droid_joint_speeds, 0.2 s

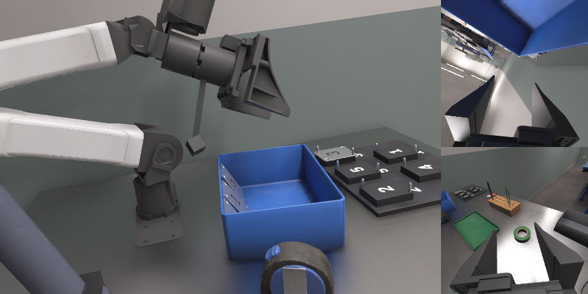R joints -59 14 129 71 20 48, 309 -385 133, 71 64 -28, 69 -72 9, 75. L joints -15 -68 155 30 75 11, 273 303 131, 90 -3 -44, -11 95 -28, 75. Camera 99 -251 293, 14 93 -34, 97 -19 -12

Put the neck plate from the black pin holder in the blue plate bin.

[0.00, 0.00, 0.00, 0.00, 0.00, 0.00, 0.00, 0.13, 1.30, -0.55, -0.07, 0.14, -0.26, 0.00]
